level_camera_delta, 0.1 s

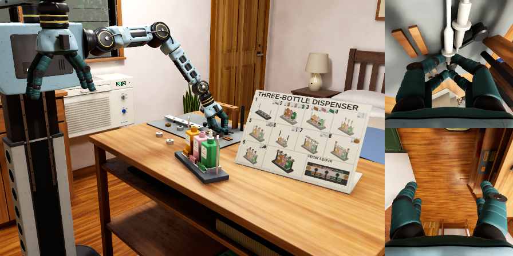R -301 165 807, 0 100 0, 74 0 67, 112, tips 19 -66 131, 19 66 131, -19 66 131, -19 -66 131. L 145 514 1586, 48 87 -8, 74 -36 57, 7, tips 19 11 130, 19 -12 130, -19 -6 130, -19 5 130. Base. Camera 548, 0 31 95, 100 -1 0

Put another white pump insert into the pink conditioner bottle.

R500500500 L499499499500500500493t500492496i500516493m500513493r500486493 B500500500
